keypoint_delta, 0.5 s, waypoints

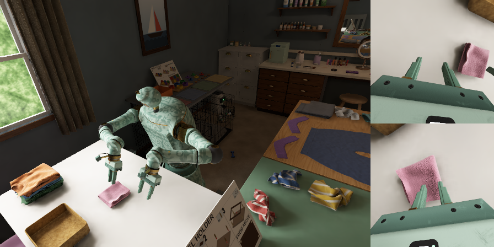R -461 853 911, -19 90 -38, -72 13 68, 29. L -252 823 778, -36 89 -27, -80 -14 59, 51. Base. Camera 920, -3 49 87, 100 6 0

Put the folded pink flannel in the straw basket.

R500500499501501500501501500 L513501492500500496502500499 B493499485
